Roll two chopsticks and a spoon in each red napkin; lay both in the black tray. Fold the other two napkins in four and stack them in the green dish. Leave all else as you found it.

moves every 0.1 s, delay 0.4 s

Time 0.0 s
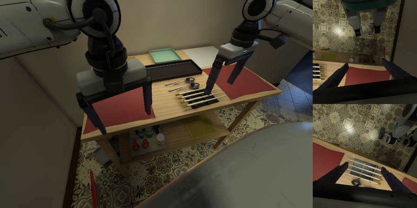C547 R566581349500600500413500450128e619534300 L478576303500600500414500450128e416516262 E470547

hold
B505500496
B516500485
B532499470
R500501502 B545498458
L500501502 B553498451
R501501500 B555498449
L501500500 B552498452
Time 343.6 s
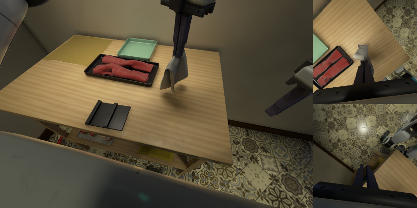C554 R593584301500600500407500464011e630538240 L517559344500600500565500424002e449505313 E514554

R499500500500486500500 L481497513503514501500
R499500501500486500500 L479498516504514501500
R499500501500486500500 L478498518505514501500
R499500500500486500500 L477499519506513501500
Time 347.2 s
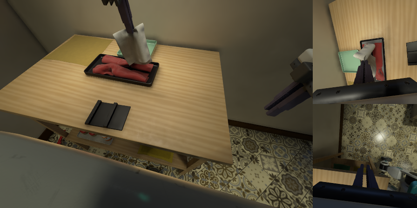C554 R591583302500600499477499403011e630536241 L475554376507595529478530407002e414509310 E514554

hold
hold
hold
hold
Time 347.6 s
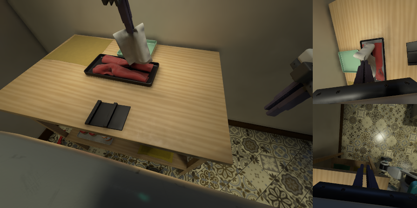C554 R591583302500600499477499403011e630536241 L475554376507595529478530407002e414509310 E514554

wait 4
L499500504501500500500
L498500508503500499500
L496501515505500498500
L494500520508501498500
L493500523509500498500
L494499524510500498500
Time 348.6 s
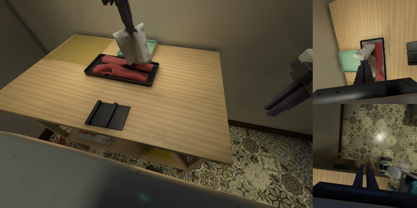C554 R591583302500600499477499403011e630536241 L475554377507595530478531407002e414509310 E514554

L494499525510500498500
L493500524510500498500
L493500524510500497500
L494499524510500497500
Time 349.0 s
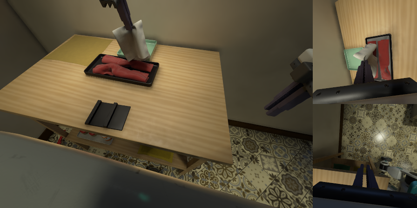C554 R591583302500600499477499403011e630536241 L473554384509592539479540411002e412510310 E514554

L494498524510500498500
L494499524509500498500
L497501524509500497500
L500501525510500497500
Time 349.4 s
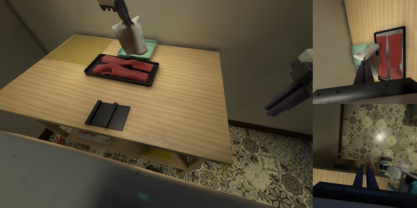C554 R591583302500600499477499403011e630536241 L470554395512585552480553418002e408513309 E514554

L503502524510500498500
L505502524510500498500
L506503524510500498500e504505503
L506502524510500498500
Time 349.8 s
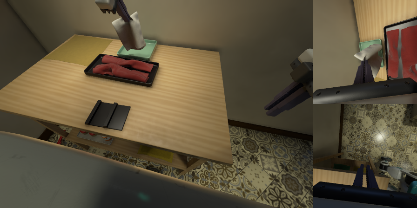C554 R591583302500600499477499403011e630536241 L468554407516575564483566427002e407517310 E514554

L506502524510500497500
L505503524510500497500
L506502523510500498500
L506502523510500498500
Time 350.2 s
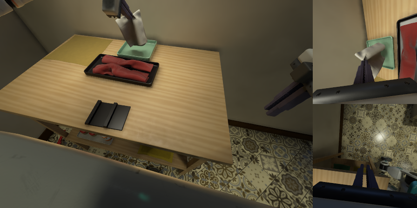C554 R591583302500600499477499403011e630536241 L470555417518564574485577437002e409520311 E514554

L505502524510500498500
L505502524510500497500
L505503523510500497500
L505506521509500498500
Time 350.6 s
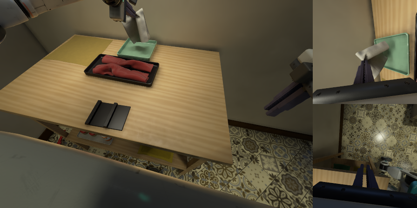C554 R591583302500600499477499403011e630536241 L473556428520552583488585449002e413524314 E514554

L505509518507500499500
L504511516506500499500
L503510511504500499500
L501507506502500499500
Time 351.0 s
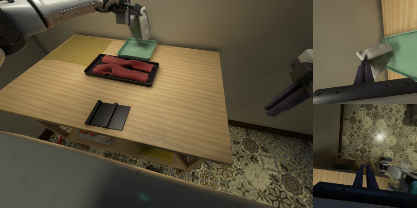C554 R591583302500600499477499403011e630536241 L475558438522539589491592462002e418530316 E514554

L500502503
L500501501
hold
hold
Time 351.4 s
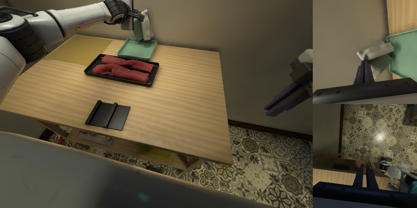C554 R591583302500600499477499403011e630536241 L476562444522533592492595468002e423535318 E514554

hold
hold
hold
hold
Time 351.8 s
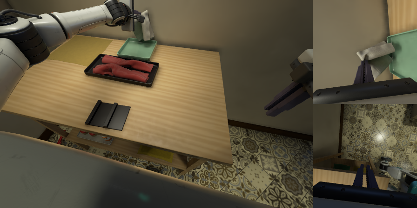C554 R591583302500600499477499403011e630536241 L476563444522532592492595469002e423535318 E514554

L498499500
L495499501499500501500
L490500501497500501500
L487500501495500501500
L485499502495500501500
L485498502495500501500
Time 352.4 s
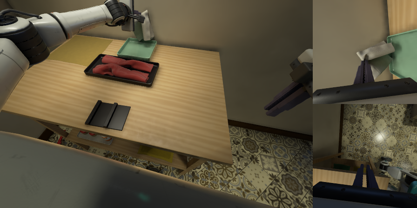C554 R591583302500600499477499403011e630536241 L476563444522532592492595468002e423535318 E514554

L485501501495499501500
L485501501494499502500
L487503501494500502500
L490504501495500501500e505496502
